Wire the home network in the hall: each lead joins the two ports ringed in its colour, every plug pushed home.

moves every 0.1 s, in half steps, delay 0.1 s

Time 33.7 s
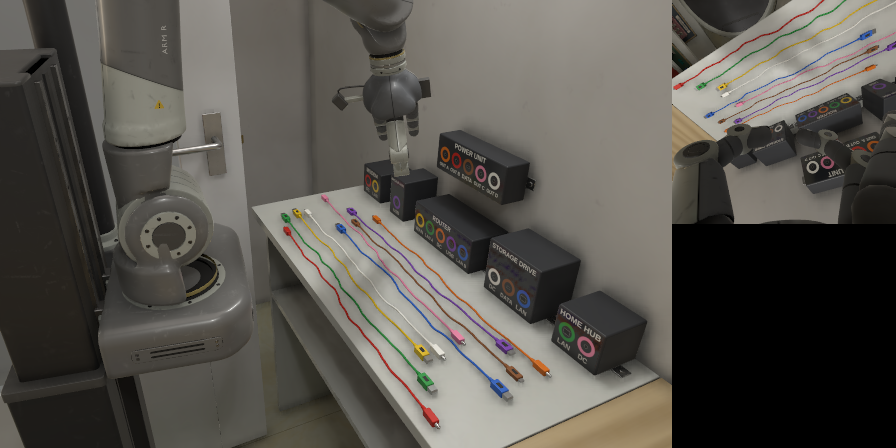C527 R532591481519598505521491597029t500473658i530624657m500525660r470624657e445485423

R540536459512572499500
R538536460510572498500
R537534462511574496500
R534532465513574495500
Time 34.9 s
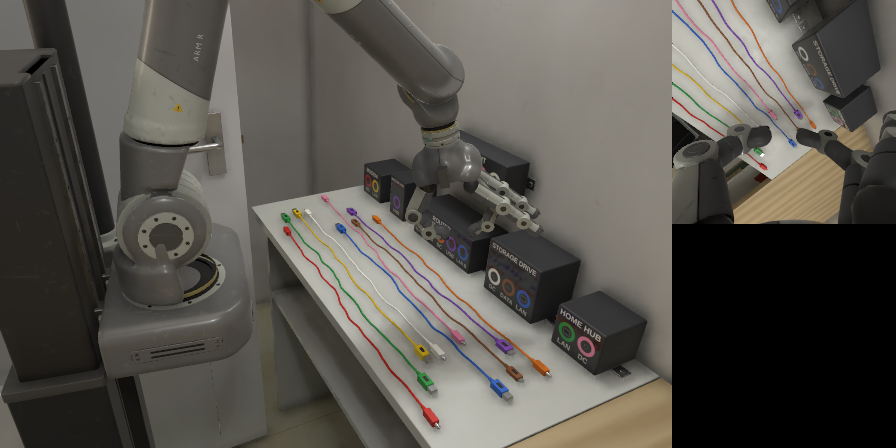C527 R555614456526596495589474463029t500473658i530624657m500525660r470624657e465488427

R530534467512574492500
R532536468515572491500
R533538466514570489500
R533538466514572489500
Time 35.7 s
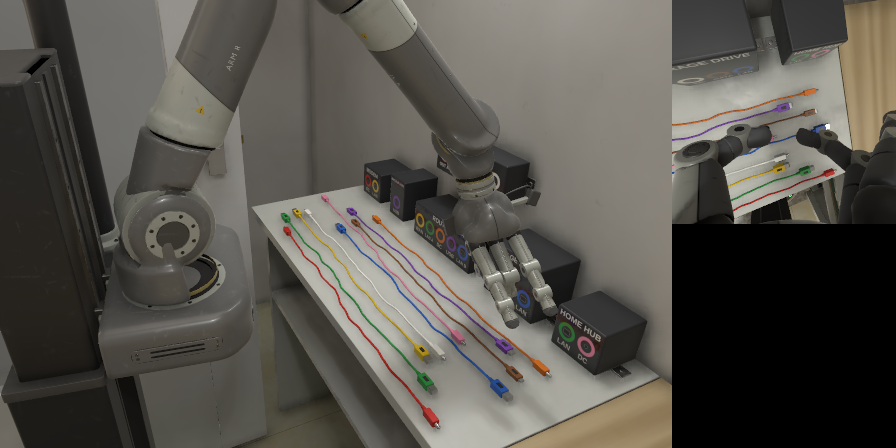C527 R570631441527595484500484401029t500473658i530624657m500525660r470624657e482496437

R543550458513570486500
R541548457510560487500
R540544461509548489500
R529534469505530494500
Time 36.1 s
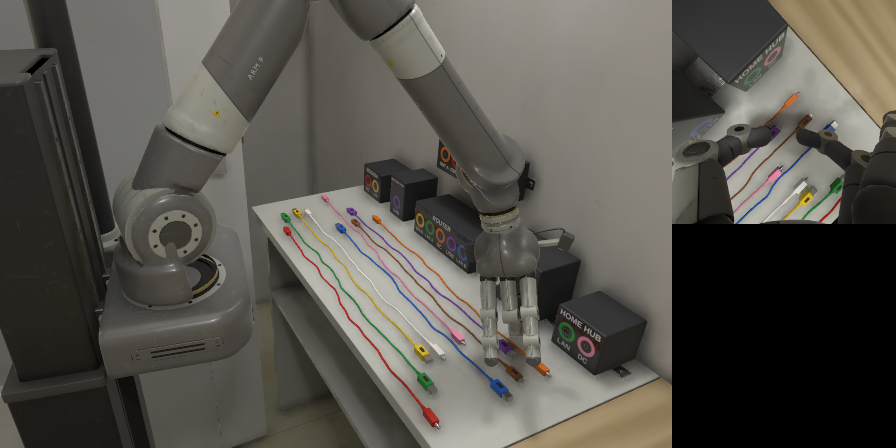C527 R580642431527594480454495412029t500473658i530624657m500525660r470624657e493505443

R519524478502514496500
R511512490
R505504494
R502502496500500500500
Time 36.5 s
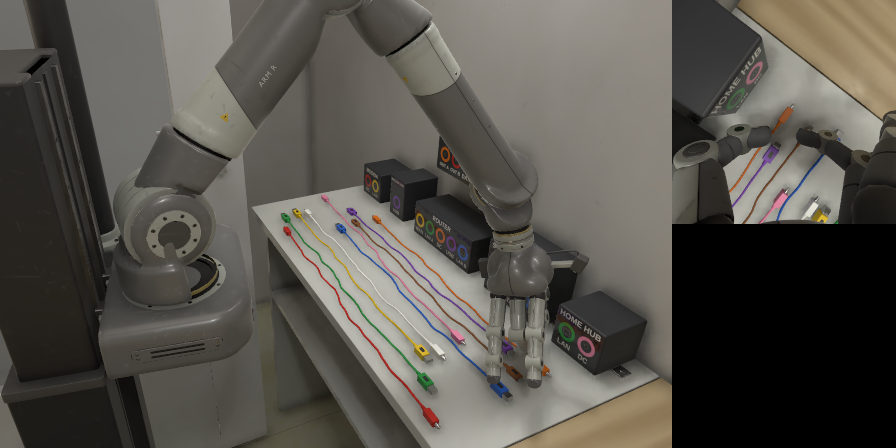C527 R583646428527594479448496415029t500473658i530624657m500525660r470624657e497507444

hold
R499500502
hold
hold
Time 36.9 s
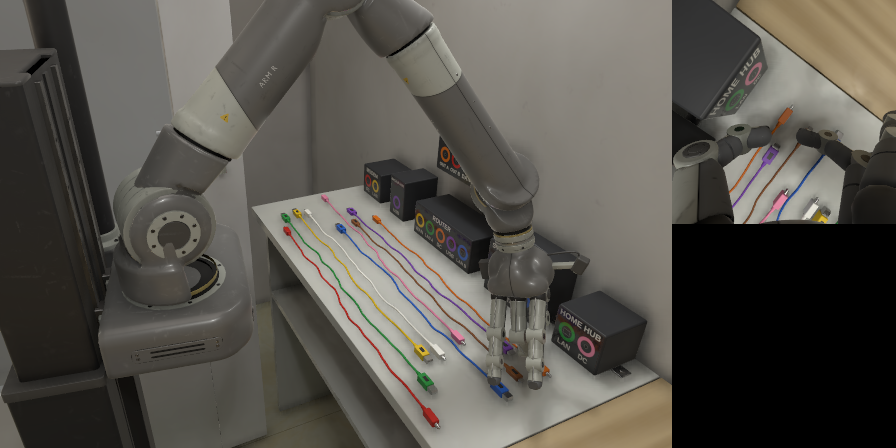C527 R583646428527594479448496415029t500473658i530624657m500525660r470624657e497508444

hold
R502514495
R506528492
R509534489
R511532490
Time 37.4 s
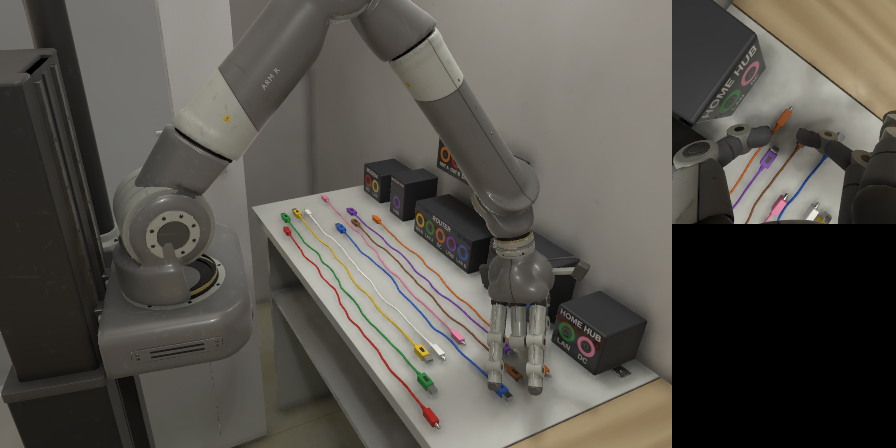C527 R584650427527594479448496415029t500473658i530624657m500525660r470624657e501511444

R508526493
R506518496
R503508497
R501502498
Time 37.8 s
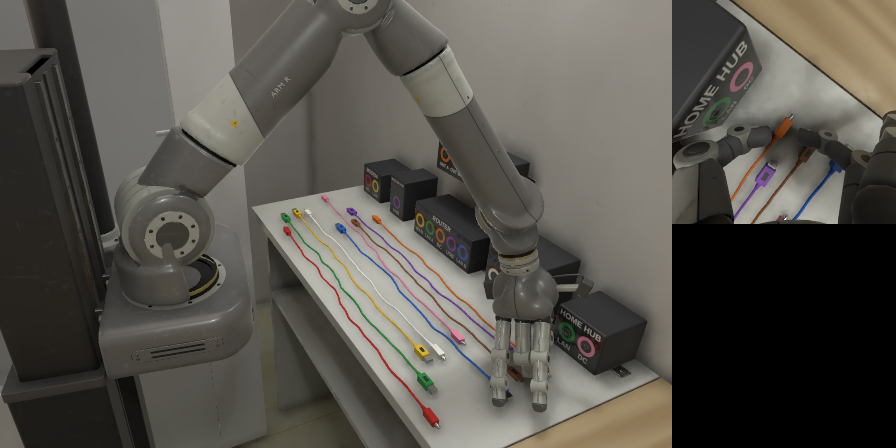C527 R585655425527594479448496415029t500473658i530624657m500525660r470624657e504514444

R500500500
R500500500498500499500
hold
hold
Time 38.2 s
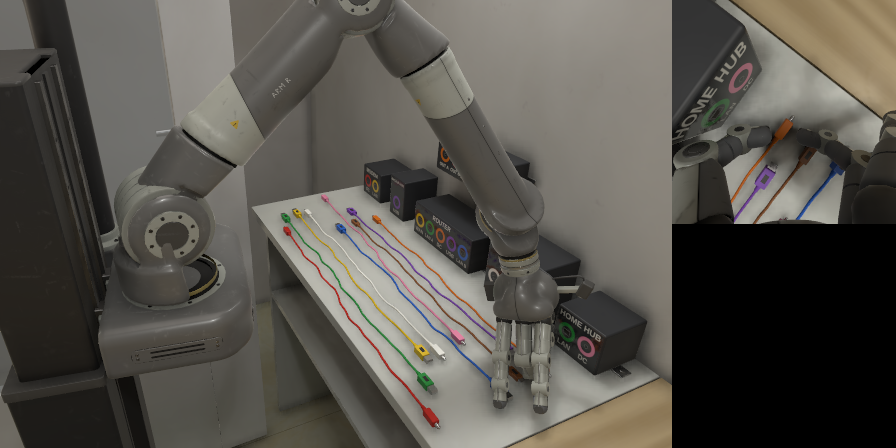C527 R585655425527594478448496415029t500473658i530624657m500525660r470624657e504514445

hold
R500502500
R500504500
R500506500
R500506500
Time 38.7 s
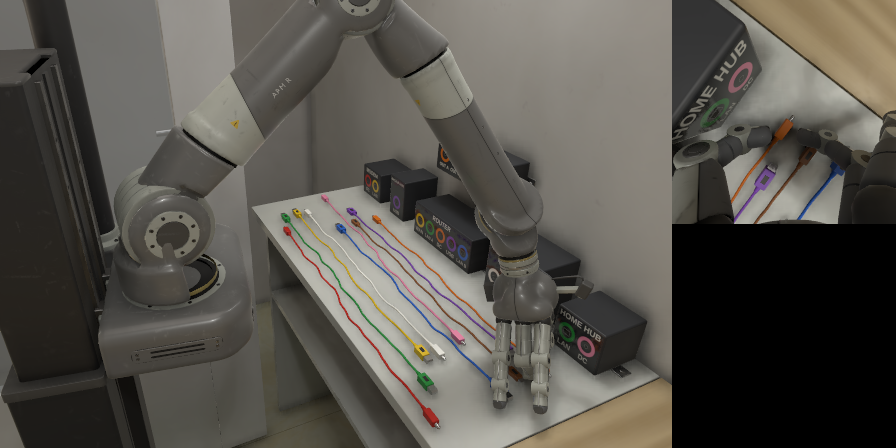C527 R585656425527594478448496415029t500473658i530624657m500525660r470624657e504514446

R500506500
R500504500
R500504500
R500504500
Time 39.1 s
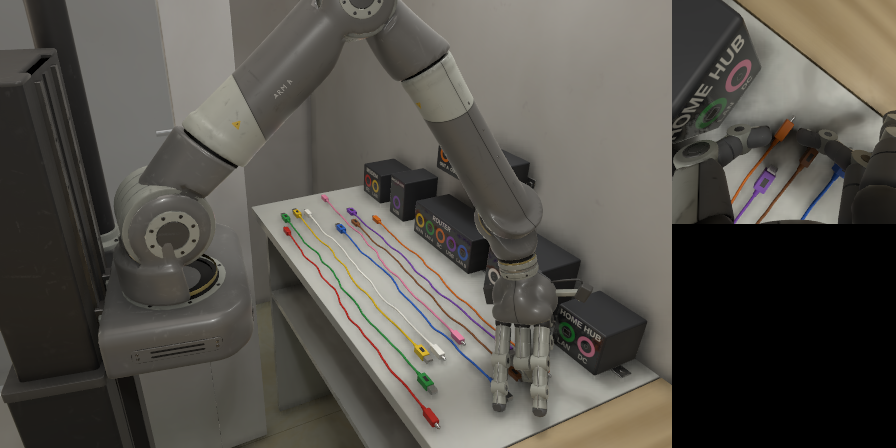C527 R585657425527594478448495415029t500473658i530624657m500525660r470624657e505515446

R500506500
R500506500
R500500500t500499501
hold
hold
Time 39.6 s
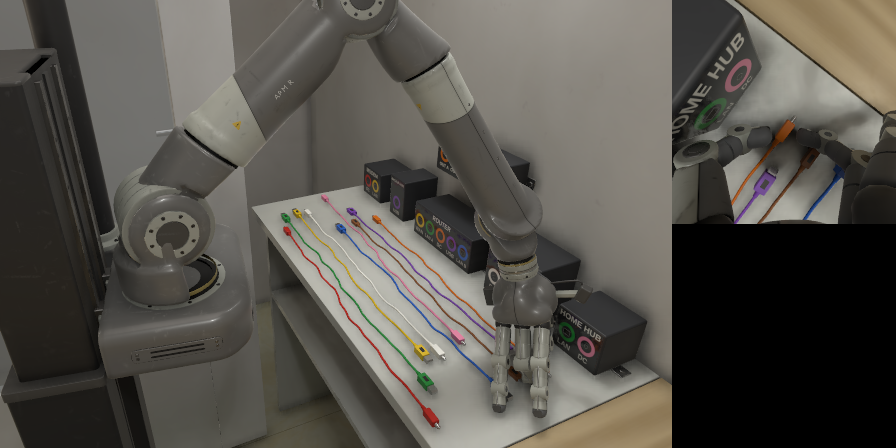C527 R585657425527594478448496415029t500473657i530624657m500525660r470625657e505515446

Rt500499501
hold
Rt500499502
Rt500504501m500496500
Rt500505501m500495500
R498502499t500505500m500495500
Rm500495500
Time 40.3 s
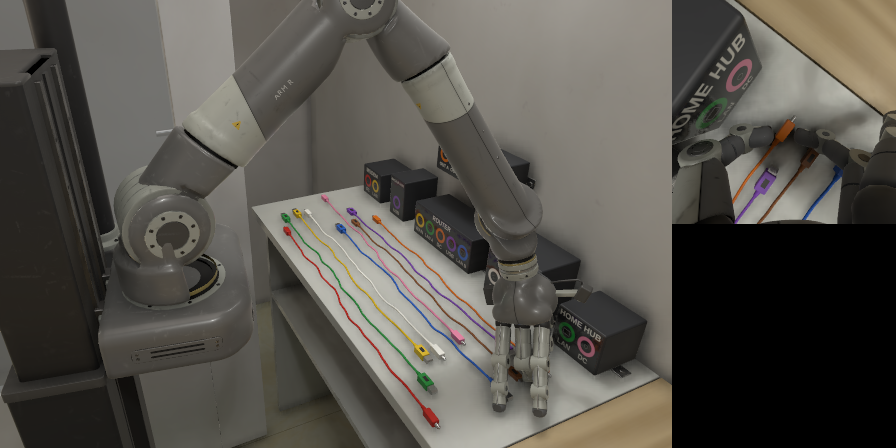C527 R585657425527594478448496415021t500476658i530624657m500521660r470625657e505515446

Rt500503500m500495500
Rt500503500m500495500
Rt500503500m500495500
Rt500504500m500495500
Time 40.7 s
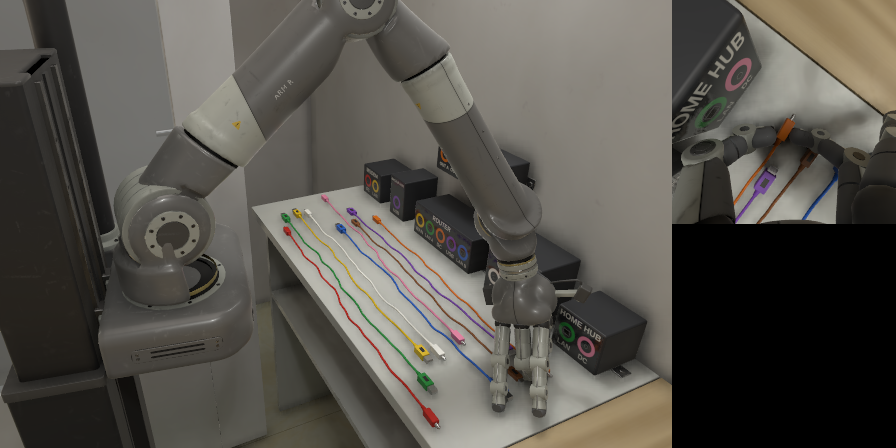C527 R585657425527594478448496415013t500479658i530624657m500516660r470625657e505515446

Rt500502498i500499501m500494497r500499501
Rt500509494i500494505m500484489r500494505
Rt500515491i500493506m500475482r500493506
Rt500511494i500492506m500482489r500493506
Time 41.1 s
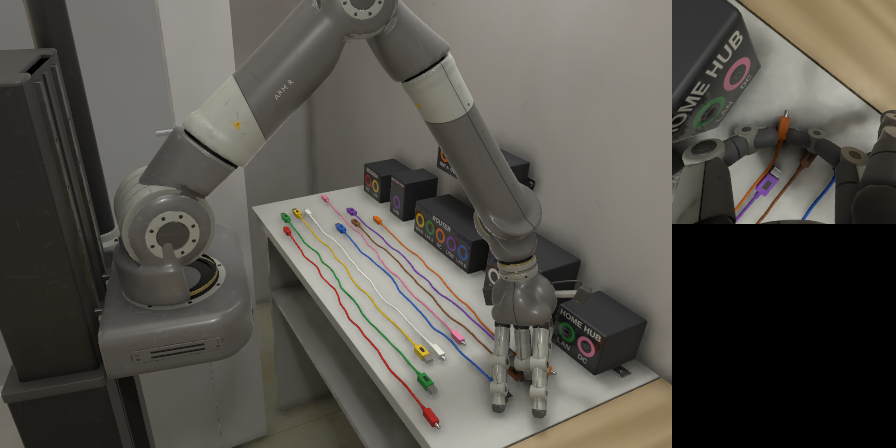C527 R585657425527594478448495415006t500482656i530620661m500511658r470623659e505515446

R502500501t500512494i500492506m500481488r500492506
Rt500514492i500492506m500478485r500492506
Rt500516491i500492505m500476483
Ri500492505r500492506
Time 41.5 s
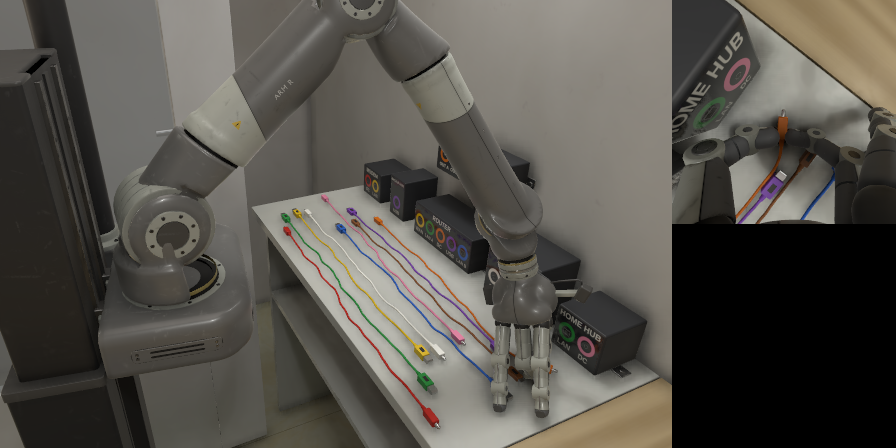C527 R585657425527594478448494415006t500482656i530610668m500511658r470620661e505515446

Rt500518490i500492505m500472482
Rt500518490i500492505
Ri500492504m500472481r500492506
hold
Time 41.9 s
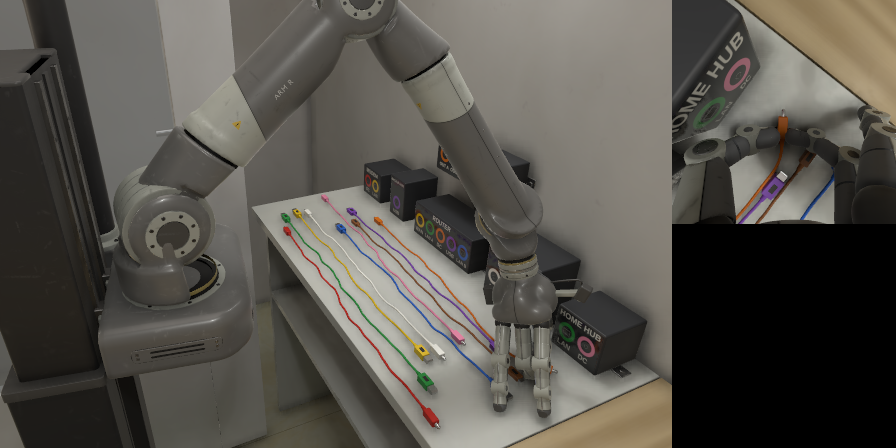C527 R585657425526594477448494415005t500483657i530600674m500511659r470620661e505515446

hold
Rt500518489i500496501m500471480
Ri500516491r500509492
Ri500518489r500514487
Ri500518489
Ri500517487r500505495
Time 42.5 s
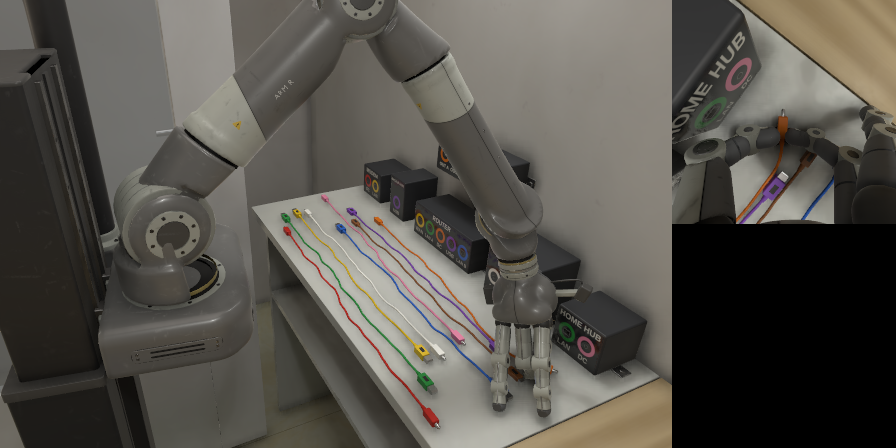C527 R585657425527594478448495415005t500483657i530611667m500511660r470629653e505515446

Rm500472479r500497503
Ri500508493r500495505
Rr500495505
hold
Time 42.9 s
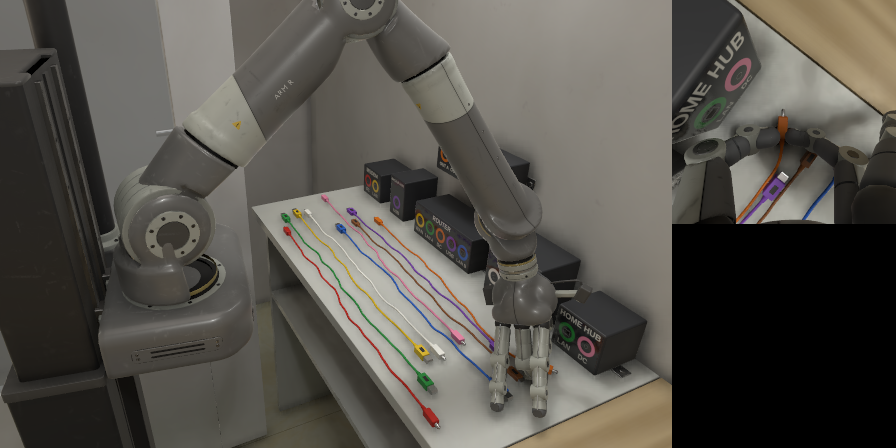C527 R585657425527594478448495415005t500483657i530625656m500511659r470628654e505515446

hold
hold
R494478499
R487456505
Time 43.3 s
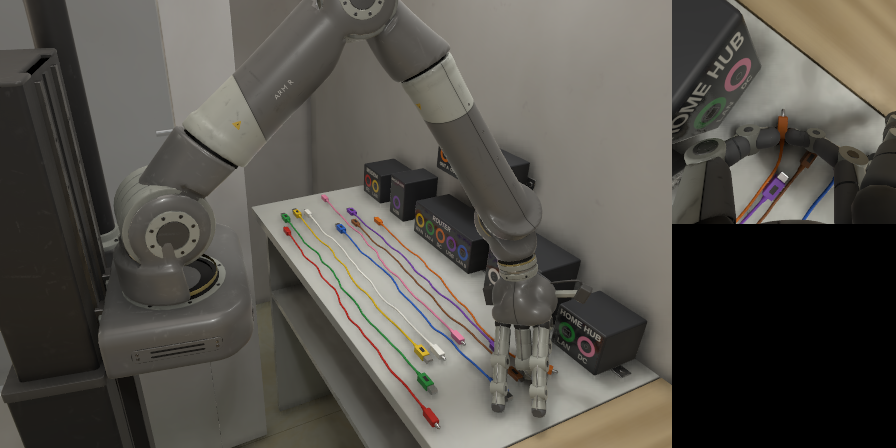C527 R585656425527594478448496415005t500483657i530626656m500511659r470626656e504514446

R473444525500494500500
R463444549500488500500
R453454571500482500500
R448468582500476500500
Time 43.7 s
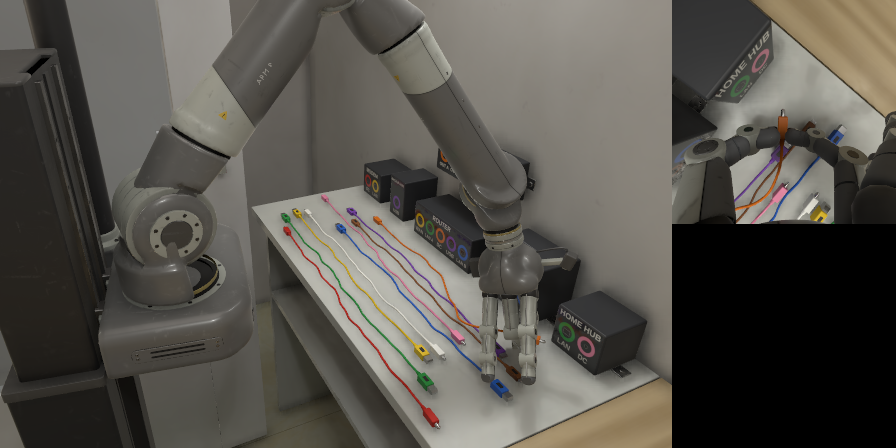C527 R577644435530594481455496411005t500483657i530626656m500511659r470626656e492505447

R447484588499472502500
R446494590499468502500
R448500591500466500500
R448502591502466501500e471488507
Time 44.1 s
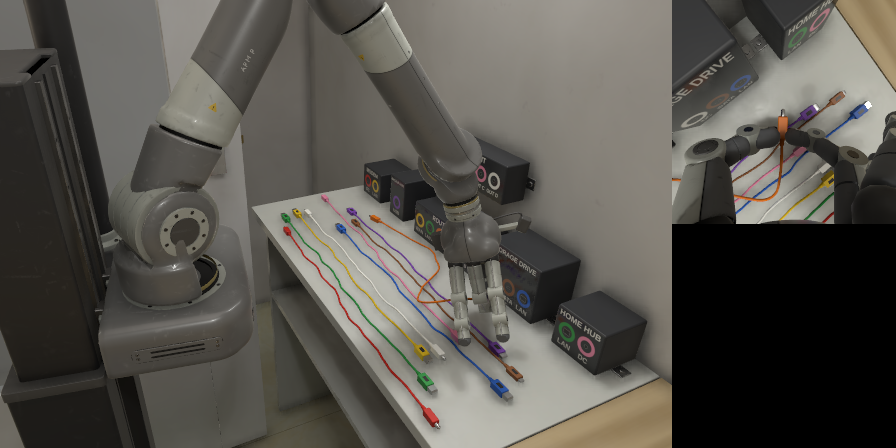C527 R565642455533594488478496403005t500483657i530626656m500511659r470626656e481500451

R448506591502464501500e476490505
R448504591500464500500e475492511
R447504593500464500500e476494513
R448504591502466501500e478498514
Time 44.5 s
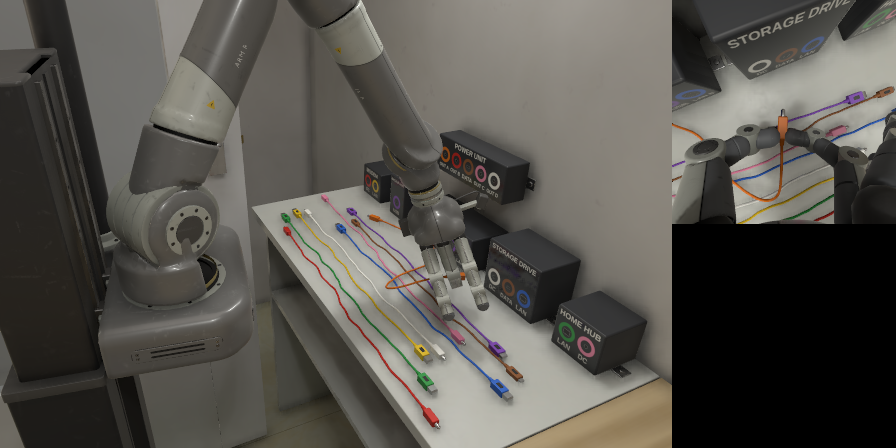C527 R553643476535593498506495400005t500483657i530626656m500511659r470626656e475498454

R448504591502466501500e480500515
R451504590500468500500
R454506591500472500500
R460508589502476501500
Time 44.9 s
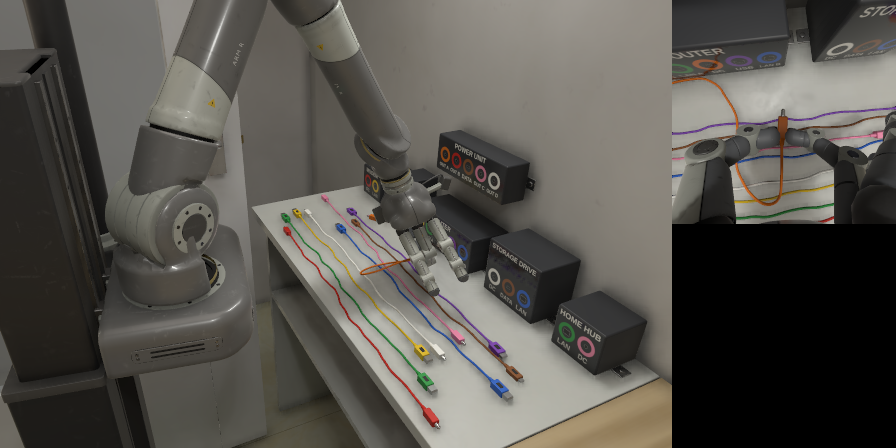C527 R543644497535593506529495405005t500483657i530626656m500511659r470626656e471499459

R475514581502482501500
R496516568500488500500
R506516549
R514514528
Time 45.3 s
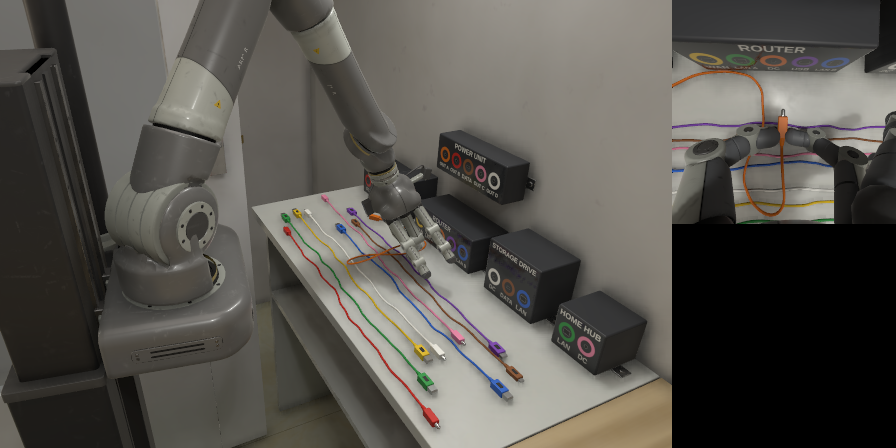C527 R540647512534594509539495408005t500483657i530626656m500511659r470626656e471503466

R511508514502500501500
R508504506
hold
hold
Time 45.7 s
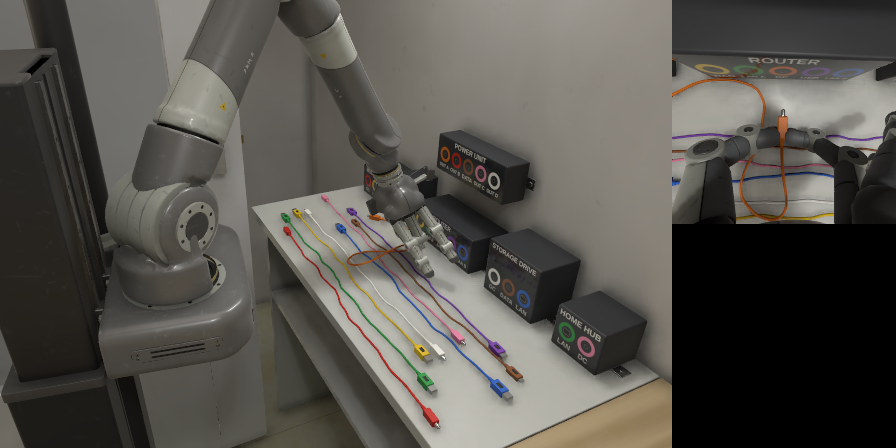C527 R542648514534594510539496408005t500483657i530626656m500511659r470626656e473505468

hold
R514500508
R527500514
R535502516500502500500
R535502516
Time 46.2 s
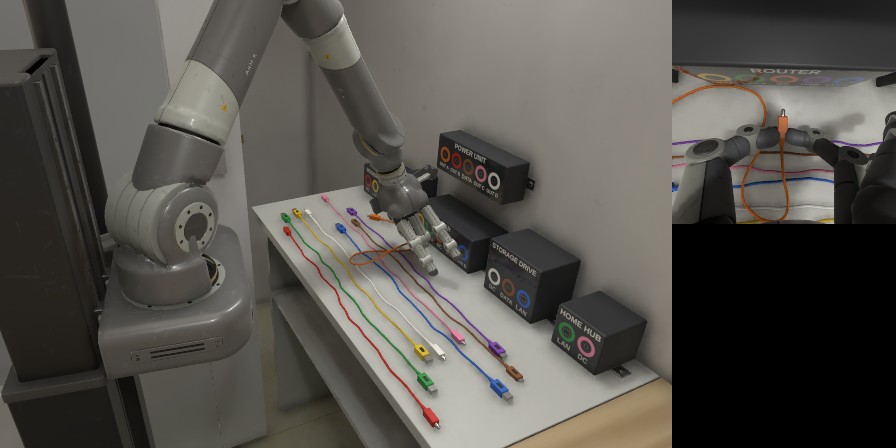C527 R546648516534594510539496408005t500483657i530626656m500511659r470626656e477507469

R529500513
R520500509
R513500506e515506496
R511498505
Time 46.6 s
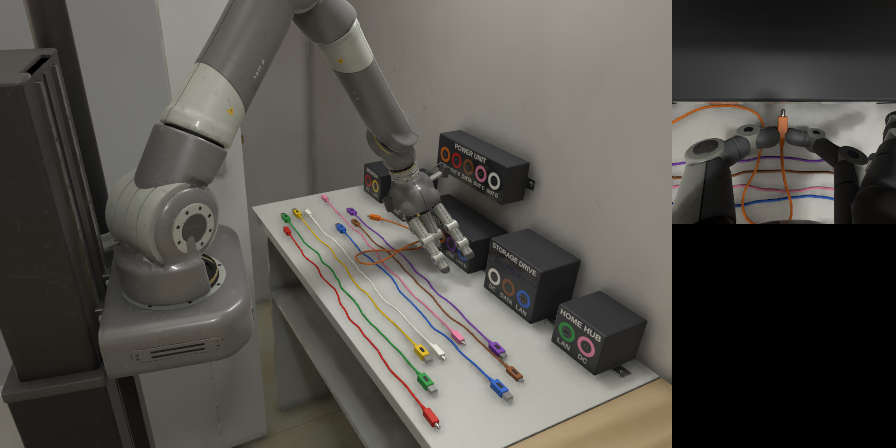C527 R551649519534594509538496408005t500483657i530626656m500511659r470626656e480509469

R511498505500504500500
R508500506500506500500
R510500507501508498500
R515500507503508499500
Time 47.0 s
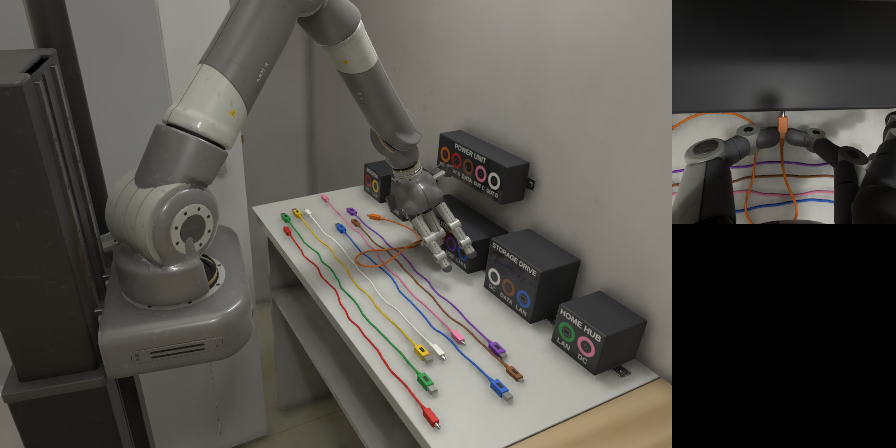C527 R553648520534594508535496406005t500483657i530626656m500511659r470626656e481510470

R517500506
R520500505500502500500
R522500505
R524500506
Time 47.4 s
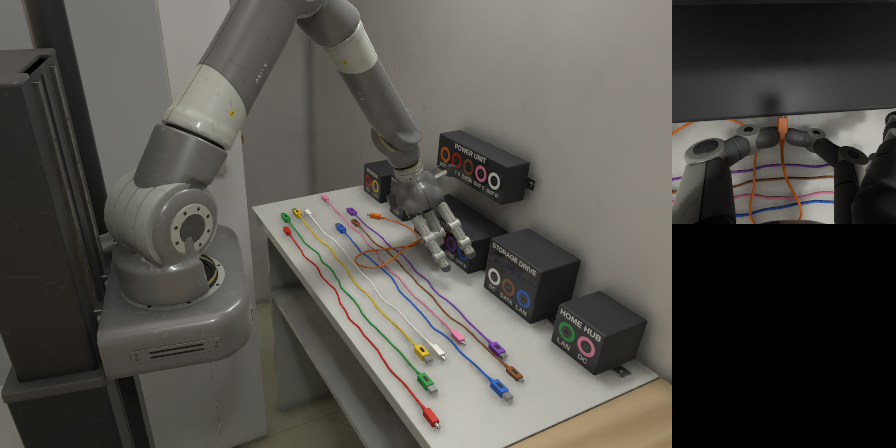C527 R554648520534594508532496405005t500483657i530626656m500512659r470626656e481511470

hold
hold
hold
hold
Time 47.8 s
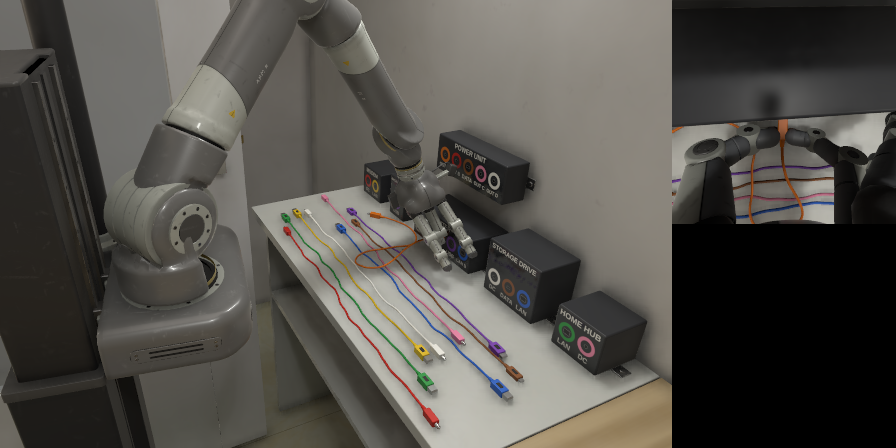C527 R554648521534594508532496405005t500483657i530626656m500512659r470626656e482511470

hold
hold
hold
hold
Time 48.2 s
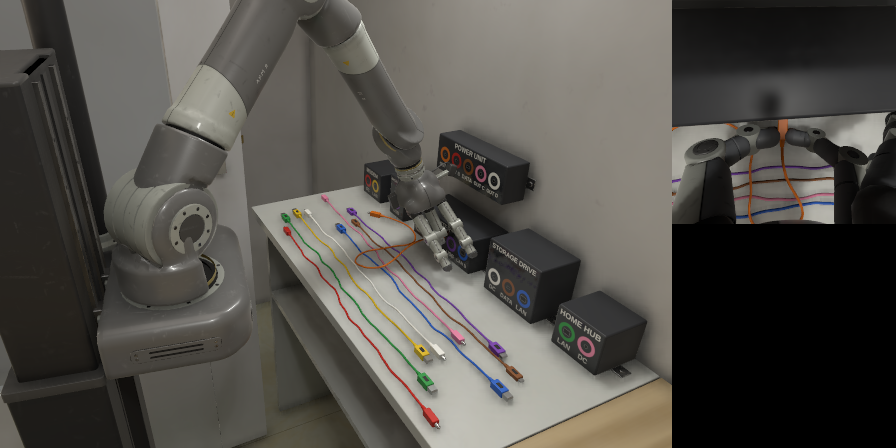C527 R554648520534594508532496405005t500483657i530626656m500512659r470626656e482511470

hold
hold
hold
R509500500t500516491m500474482
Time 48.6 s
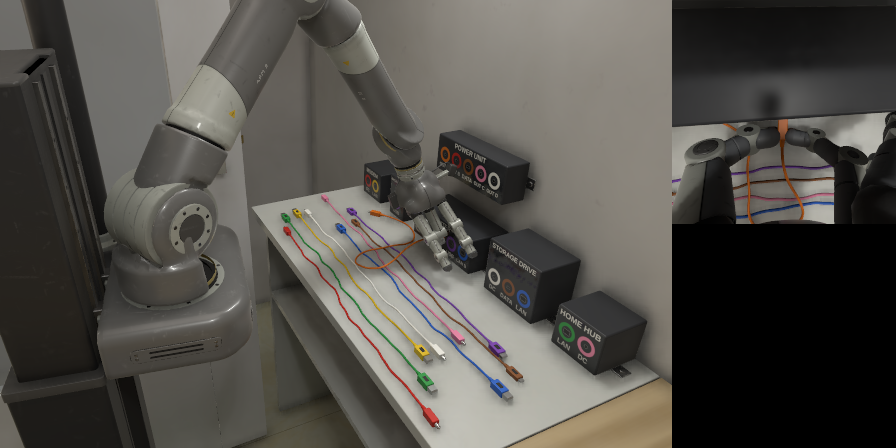C527 R554648520534594508532496405005t500483657i530626656m500512659r470626656e482511470

R502500496t500508496m500487493
R500502496t500499500m500499500
R498502495t500498500m500501500
R491502491t500497500m500503500
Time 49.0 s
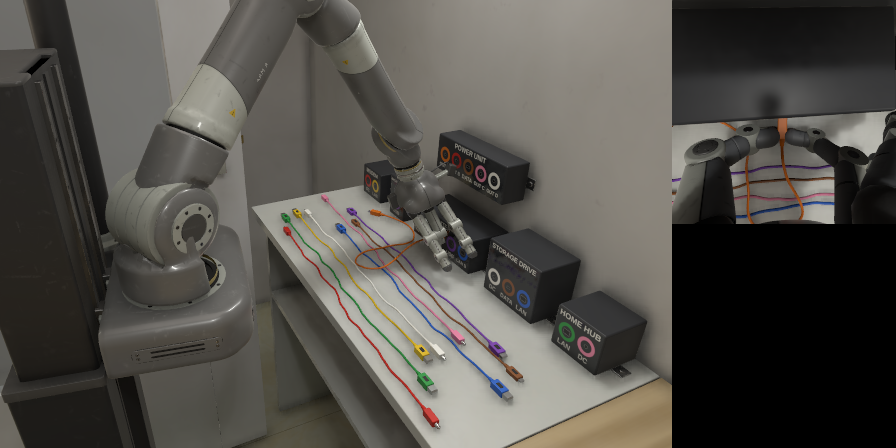C527 R554648520535593508532496405007t500482657i530626656m500512660r470626656e481510470

R481502489496502500500
R478504490478502495500t500499499e468510536
R483504494464502488500m500501500e454526563
R491502500472500490500t500501500i500499501m500502500e464524550
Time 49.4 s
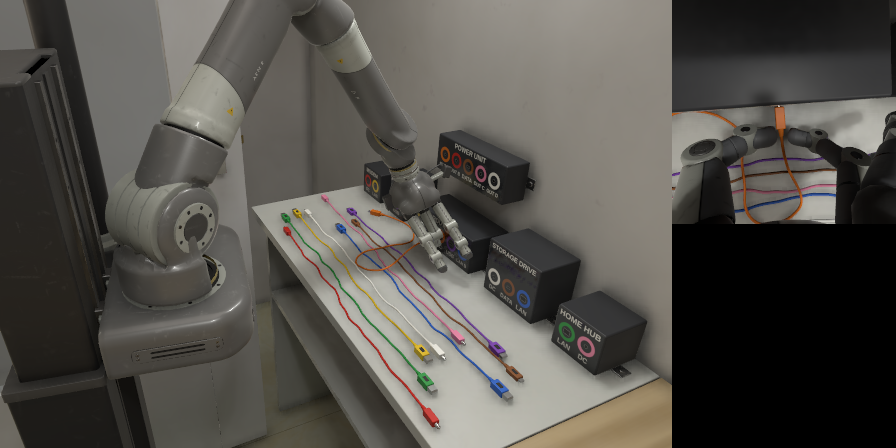C527 R550649518537593498531485406012t500479657i530626656m500515660r470626656e474512477

Rt500501501m500502500r500499501
hold
Rt500501501
hold
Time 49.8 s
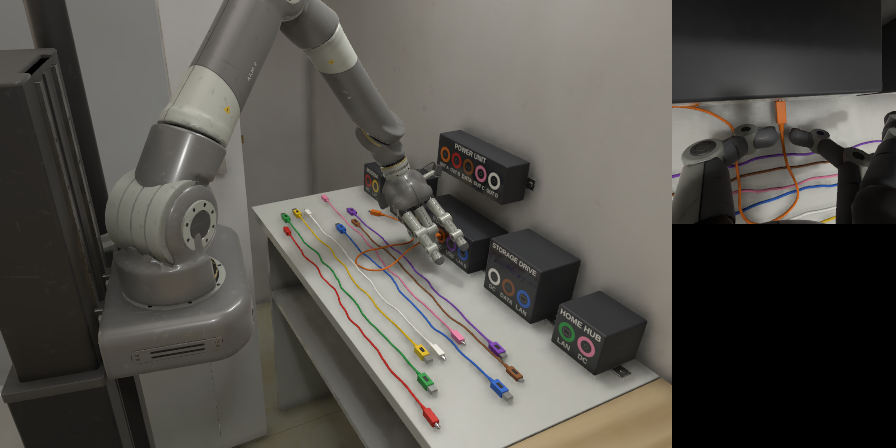C527 R550649517540591490530476408013t500480657i530625656m500516660r470625656e473514479

hold
Rt500504500m500496500
R502500501t500502499i500499501m500496498r500499501
R504500502t500508496i500494505m500487493r500495504
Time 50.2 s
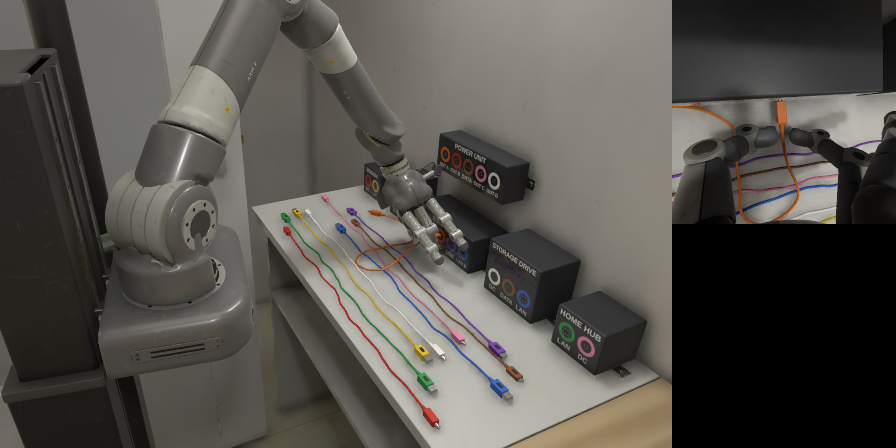C527 R550649518540591490530476408009t500482658i530625656m500515660r470625657e473514479

R504500502t500501499i500499501m500497499r500499501
Rt500507496i500496503m500489495r500496503
R504498502t500510495i500492506m500486492r500492506
Rr500492506
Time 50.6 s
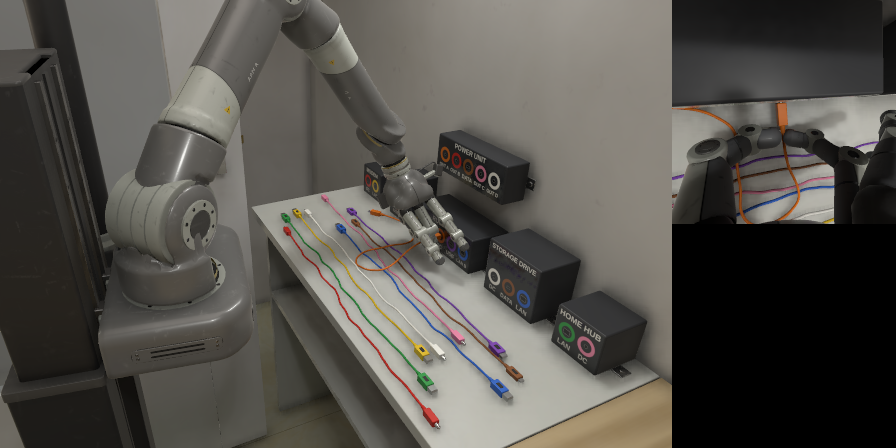C527 R550649518540591490530476408001t500485656i530621660m500509657r470621660e473514479

R505500502t500509496i500492506m500487494r500492506
R509500504t500507497i500492505m500490496r500492505
R514500504t500505498i500492505m500493497r500492505
R517498506t500504499i500492505m500496499r500492505
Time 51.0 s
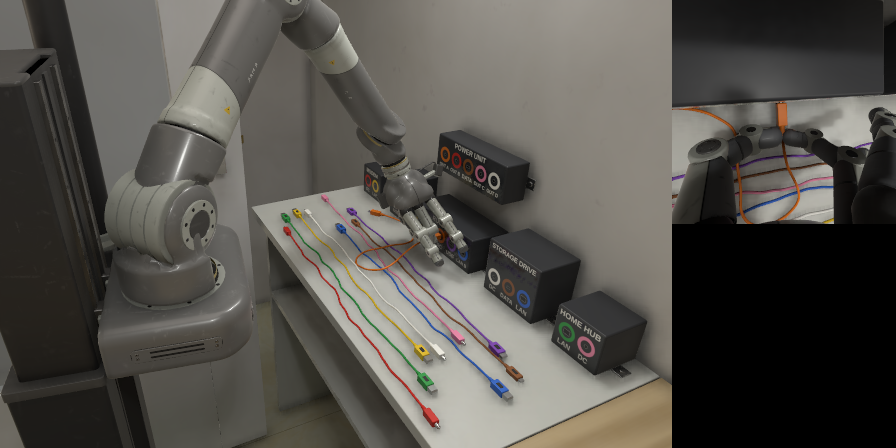C527 R551649518540591489530476408000t500486657i530610668m500508658r470610668e473514480

R518496508t500503499i500492505m500497499r500492505
R520498509t500502499i500493504m500498500r500492504
R522498510t500501500i500498502m500499501r500497502
R524496511i500504498m500499501r500504498
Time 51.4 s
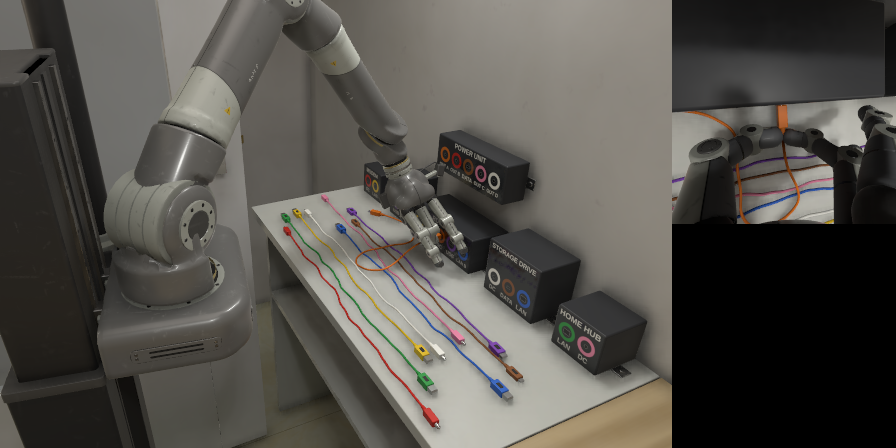C527 R551649518539591489531476408000t500486657i530601673m500509658r470601673e474515480

Ri500508495m500500501r500509495
Ri500509494r500510494
R523496508t500500501i500509494r500509494
R521496507i500507495m500500502r500507495
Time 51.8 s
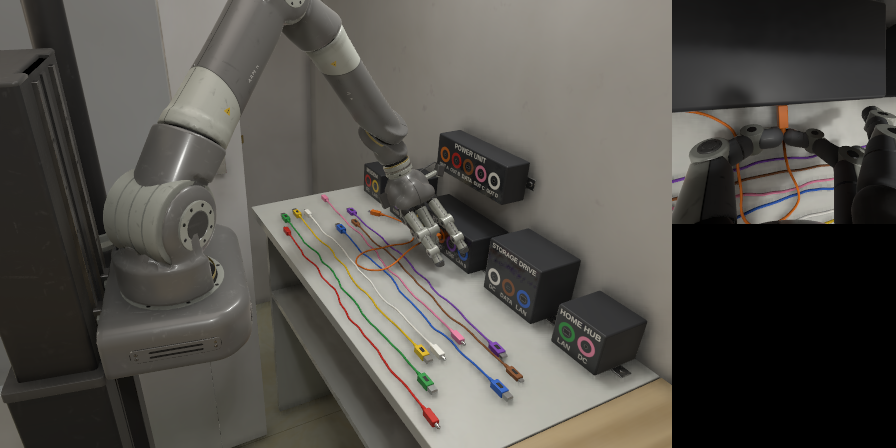C527 R551649518539591489531476408000t500487657i530610668m500510658r470610668e474515480

R510496502501502498500t500498501i500507495m500502502r500506495
R501496498t500494501i500508494m500507502r500508494
R499498497t500492501i500509493m500509501r500509493
Rt500492501i500507494
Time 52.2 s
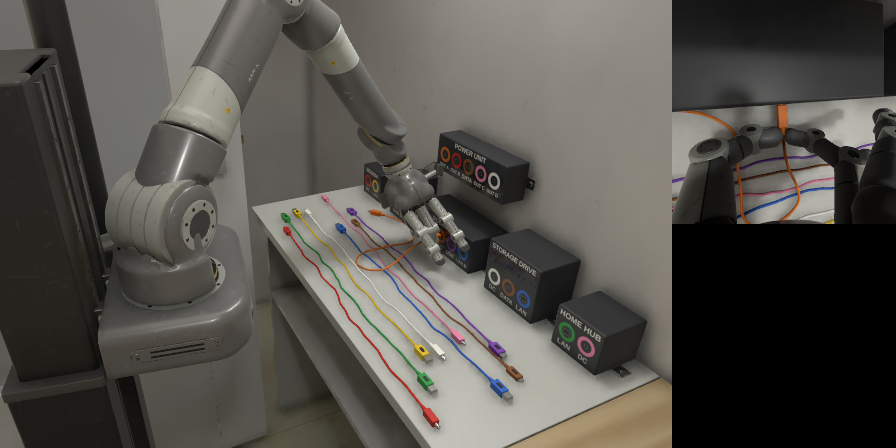C527 R551649518540591489530476408006t500484657i530619661m500514660r470619661e473514480

R500500500r500504497
Rt500495500m500502500
R498496499t500498500
R490482493t500500501
